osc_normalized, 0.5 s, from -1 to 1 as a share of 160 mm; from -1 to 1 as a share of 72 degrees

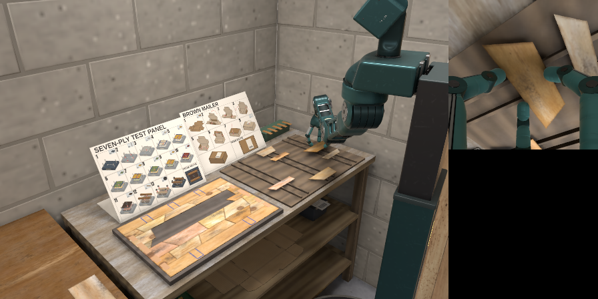R 397 -527 48, 0 0 -100, -29 96 0, 57, tips 0 -35 152, 34 19 152, -31 18 152. Base. Camera -203 1150 867, 51 -74 -44, -83 -56 -3

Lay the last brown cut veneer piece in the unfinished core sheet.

[-0.001, -0.001, 0.167, 0.000, 0.000, 0.000, 0.44, 0.000, 0.000, 0.000, 0.000, 0.000, 0.000, 0.000, 0.000, 0.000, 0.000, 0.000, 0.000]
